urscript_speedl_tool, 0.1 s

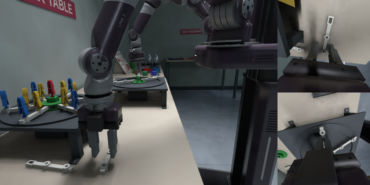R -3 158 1030, 11 99 -1, 99 -11 -10, 10. L -96 254 368, 0 100 0, 99 0 -11, 36. Base. Camera 291, -1 27 96, 100 3 0

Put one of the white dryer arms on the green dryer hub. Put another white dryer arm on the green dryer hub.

speedl(in_tool([0.003, -0.003, 0.027, -0.01, 0.01, -0.04]), a=5) # right
rq_move(255) # right
speedl(in_tool([0.000, 0.000, 0.000, 0.00, 0.00, 0.00]), a=5) # left
rq_move(158) # left
set_base([0.000, 0.000, 0.00])
